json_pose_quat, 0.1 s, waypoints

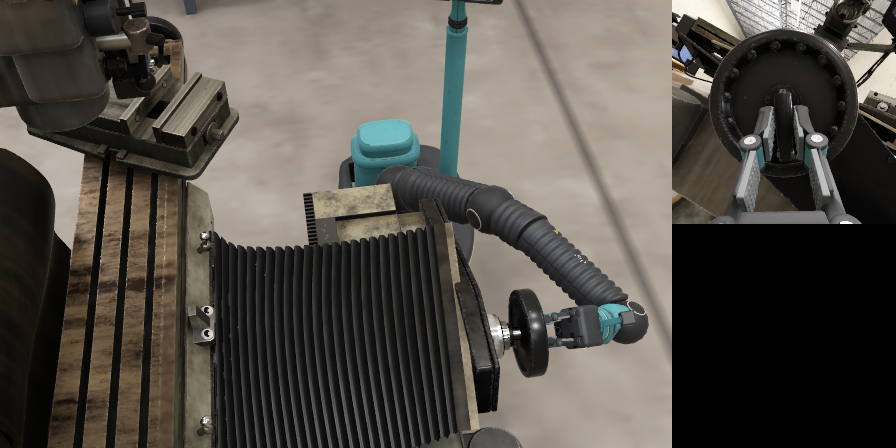R 788 123 893, 29 -84 46, -85 0 53, 18. Camera 1580 -246 2106, -67 3 -74, 11 99 -5
{"arm": {"position": [0.788, 0.123, 0.893], "rotation": [0.691, 0.495, -0.152, 0.505], "gripper": 0.018}}

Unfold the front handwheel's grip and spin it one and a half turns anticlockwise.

{"arm": {"position": [0.787, 0.131, 0.892], "rotation": [0.695, 0.486, -0.139, 0.511], "gripper": 0.012}}
